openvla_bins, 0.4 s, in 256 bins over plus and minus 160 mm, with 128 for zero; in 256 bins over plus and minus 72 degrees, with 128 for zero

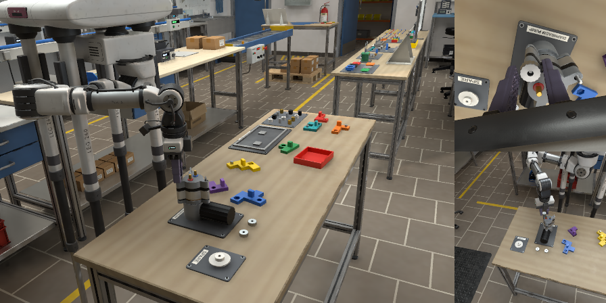R -138 67 1102, 3 92 39, 1 -39 92, 31. Base. Camera 628, -4 -92 -39

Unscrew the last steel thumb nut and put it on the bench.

128 128 128 130 213 163 71 128 128 128
